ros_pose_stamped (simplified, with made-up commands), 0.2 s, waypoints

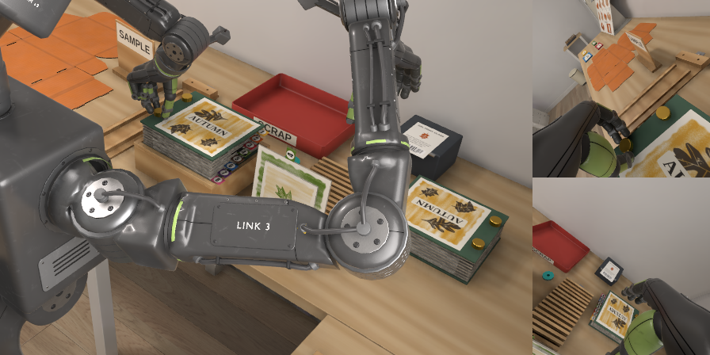R 448 -356 1104, 0 1 -100, 100 -1 0, 96, tips 15 -12 123, 21 106 124, 4 106 125, -13 107 122, -28 104 102. L 424 80 913, 0 0 -100, -15 -99 0, 19, tips 15 -29 124, 24 -64 125, 6 -61 125, -10 -43 56, -22 -42 51. Base. Camera -381 -715 1632, 66 43 -62, 59 -80 7
right_pose: {position: {x: 0.4483, y: -0.3555, z: 1.1043}, orientation: {x: -0.711, y: -0.703, z: -0.005, w: 0.005}}
right_gripper: {position: 0.0960}
right_thumb: {thumb_x: 0.0150, thumb_y: -0.0120, thumb_z: 0.1231}
right_index: {index_x: 0.0211, index_y: 0.1056, index_z: 0.1242}
right_middle: {middle_x: 0.0040, middle_y: 0.1063, middle_z: 0.1253}
right_ring: {ring_x: -0.0125, ring_y: 0.1067, ring_z: 0.1216}
right_little: {little_x: -0.0281, little_y: 0.1044, little_z: 0.1022}
left_pose: {position: {x: 0.4239, y: 0.0796, z: 0.9132}, orientation: {x: 0.997, y: -0.075, z: 0.000, w: 0.001}}
left_gripper: {position: 0.0189}
left_thumb: {thumb_x: 0.0151, thumb_y: -0.0288, thumb_z: 0.1241}
left_index: {index_x: 0.0240, index_y: -0.0640, index_z: 0.1253}
left_middle: {middle_x: 0.0056, middle_y: -0.0613, middle_z: 0.1245}
left_ring: {ring_x: -0.0098, ring_y: -0.0428, ring_z: 0.0562}
left_little: {little_x: -0.0218, little_y: -0.0421, little_z: 0.0508}
base: {forward: 0.0000, left: 0.0000, turn_left: 0.000}

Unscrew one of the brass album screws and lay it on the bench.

right_pose: {position: {x: 0.4479, y: -0.3556, z: 1.1045}, orientation: {x: -0.711, y: -0.703, z: -0.005, w: 0.004}}
left_pose: {position: {x: 0.4219, y: 0.0790, z: 0.9123}, orientation: {x: 0.955, y: -0.298, z: -0.001, w: 0.001}}
left_gripper: {position: 0.0239}
left_thumb: {thumb_x: 0.0141, thumb_y: -0.0258, thumb_z: 0.1241}
left_index: {index_x: 0.0238, index_y: -0.0665, index_z: 0.1254}
left_middle: {middle_x: 0.0055, middle_y: -0.0637, middle_z: 0.1246}
left_ring: {ring_x: -0.0099, ring_y: -0.0431, ring_z: 0.0561}
left_little: {little_x: -0.0215, little_y: -0.0421, little_z: 0.0507}
base: {forward: 0.0000, left: -0.0001, turn_left: -0.001}
